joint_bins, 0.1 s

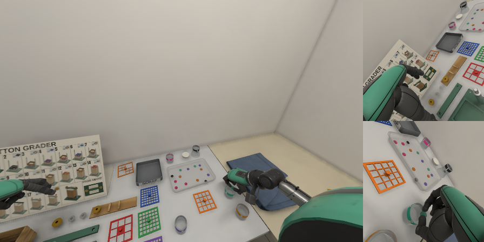R joints -41 43 27 121 52 -49 -17, 333 -408 54, 4 -12 -99, 95 30 0, 3, tips 18 33 106, 18 58 108, 7 44 68, -10 42 60, -22 40 55. L joints 114 92 -113 131 81 -53 12, 403 269 251, 1 0 -100, -87 49 -1, 96, tips 15 12 123, 24 -105 124, 6 -106 125, -10 -40 66, -22 -39 60. Torso joints 333. Base. Camera 105 -36 617, 80 -35 -48, -39 -92 2

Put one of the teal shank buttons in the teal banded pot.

130 128 125 126 126 129 129 2 128 128 128 128 128 128 128 128 128 128 128 128 128 128 128 128 128 128 128 128 128 128 255 128 128 128 128 128 128 128 128 128 128 128 128 128 128 128 128 128 128 128
